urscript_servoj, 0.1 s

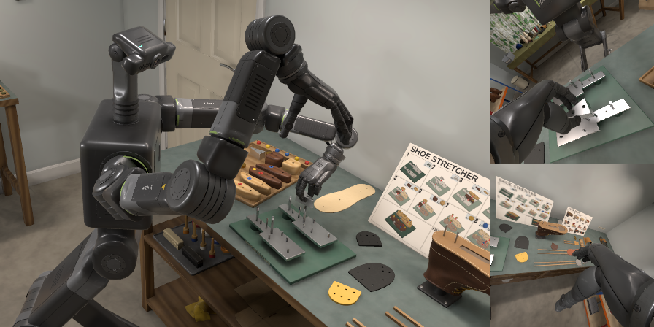R joints 129 48 -64 82 -94 115 -147, 423 -307 578, 0 0 -100, 100 0 0, 96, tips 15 -12 123, 21 106 124, 4 106 125, -13 107 122, -28 104 102. L joints 90 12 -99 32 126 -109 -122, 529 161 143, -6 6 -100, 83 56 -2, 16, tips 15 -30 124, 24 -62 125, 7 -59 125, -10 -43 56, -22 -42 51. Torso joints 302. Base. Camera 212 -1266 1022, 7 88 -47, 100 -5 6
servoj([2.2461, 0.8372, -1.1216, 1.4339, -1.6395, 2.0126, -2.5624]) # right
rq_move(0) # right
set_thumb([0.015, -0.012, 0.123]) # right
set_index([0.021, 0.106, 0.124]) # right
set_middle([0.004, 0.106, 0.125]) # right
set_ring([-0.013, 0.107, 0.122]) # right
set_little([-0.028, 0.104, 0.102]) # right
servoj([1.5724, 0.2175, -1.7313, 0.5528, 2.1923, -1.9111, -2.1307]) # left
rq_move(213) # left
set_thumb([0.015, -0.030, 0.124]) # left
set_index([0.024, -0.062, 0.125]) # left
set_middle([0.007, -0.059, 0.125]) # left
set_ring([-0.010, -0.043, 0.056]) # left
set_little([-0.022, -0.042, 0.051]) # left
set_torso([0.302])
set_base([0.000, 0.000, 0.0000])

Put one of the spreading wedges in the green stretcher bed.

servoj([2.2467, 0.8366, -1.1213, 1.4348, -1.6389, 2.0133, -2.5610]) # right
servoj([1.5689, 0.2148, -1.7327, 0.5485, 2.1894, -1.9107, -2.1267]) # left
rq_move(252) # left
set_thumb([0.018, -0.052, 0.117]) # left
set_index([0.022, -0.050, 0.121]) # left
set_middle([0.006, -0.050, 0.121]) # left
set_ring([-0.011, -0.042, 0.056]) # left
set_little([-0.022, -0.042, 0.050]) # left
